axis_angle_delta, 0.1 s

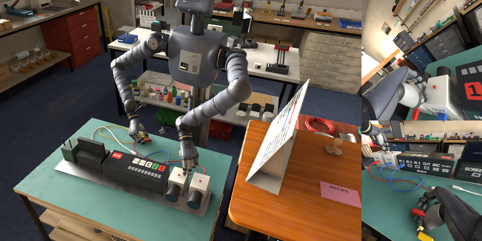R 382 -129 20, -13 59 -80, 98 19 -1, 22, tips 15 28 124, 24 64 126, 6 65 125, -10 40 66, -22 39 59. L 565 208 119, 28 21 -94, -74 -57 -35, 15, tips 15 -32 124, 24 -62 125, 6 -62 125, -10 -40 66, -21 -40 60. Base. Camera 1264 497 979, -72 -34 -60, -45 89 4

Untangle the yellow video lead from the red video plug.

right position: 0.2 0.1 -0.1; rotation: -0.24 0.97 0.00 0.2; gripper: 1.3; thumb: 0.0 0.4 0.1; index: -0.1 -0.6 0.0; middle: 0.0 -0.5 0.0; ring: 0.0 -0.1 -0.1; little: 0.0 0.0 0.0
left position: 0.0 0.1 -1.1; rotation: 0.41 0.91 0.00 0.5; gripper: 3.2; thumb: 0.1 1.7 0.3; index: 0.0 0.0 0.0; middle: 0.0 0.0 0.0; ring: 0.0 0.0 -0.1; little: 0.0 0.0 0.0
base: 0.0 0.0 0.0
